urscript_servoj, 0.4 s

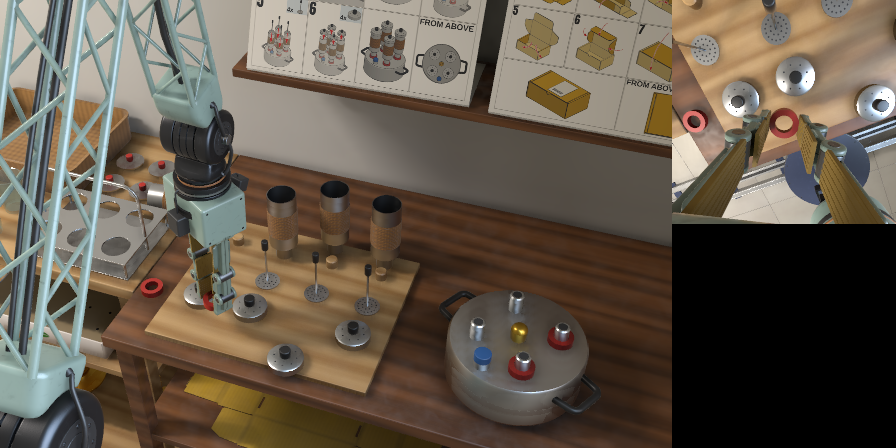R joints -3 30 138 7 12 27, 533 33 94, 0 2 -100, -51 -86 -2, 40. Torso joints 72. Camera -392 -537 1145, 72 27 -64, 34 -94 0
servoj([-0.0494, 0.5175, 2.4092, 0.1142, 0.2180, 0.4700])
rq_move(197)
set_torso([0.072])

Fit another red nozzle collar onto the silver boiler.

servoj([0.1299, 0.5051, 2.3344, 0.0005, 0.3076, 0.3131])
rq_move(215)
